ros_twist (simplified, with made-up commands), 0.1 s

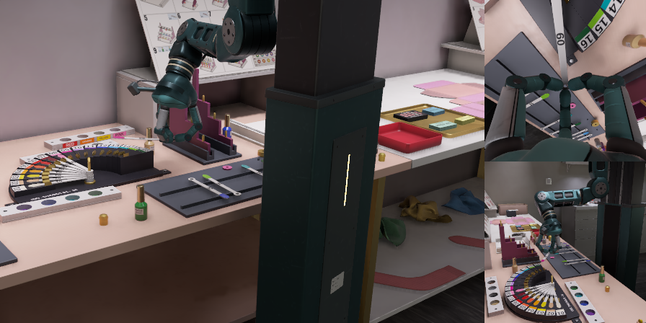R 295 -26 83, 9 -1 -100, 23 -97 3, 10, tips 0 -13 136, 12 7 136, -11 7 136. Base. Camera -746 1039 564, 58 -74 -33, -78 -63 4

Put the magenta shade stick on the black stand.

twist: {linear: {x: 0.050, y: 0.104, z: 0.032}, angular: {x: 0.09, y: 0.06, z: -0.71}}
gripper: {position: 0.000}
thumb: {thumb_x: 0.000, thumb_y: 0.000, thumb_z: 0.000}
index: {index_x: 0.000, index_y: 0.000, index_z: 0.000}
middle: {middle_x: 0.000, middle_y: 0.000, middle_z: 0.000}
cmd_vel: {linear: {x: 0.000, y: 0.000}, angular: {z: 0.00}}
